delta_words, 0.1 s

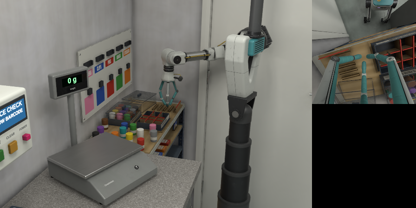R 72 792 2147, -2 100 0, -90 -1 -44, 18, tips 0 -15 200, 13 8 200, -13 8 199. Base. Camera 878, 0 35 94, 100 0 0

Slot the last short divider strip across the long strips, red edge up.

R right 21 away 32 cw 12 tipright 1 close 1t500499500i500500500m500500500 B500500500
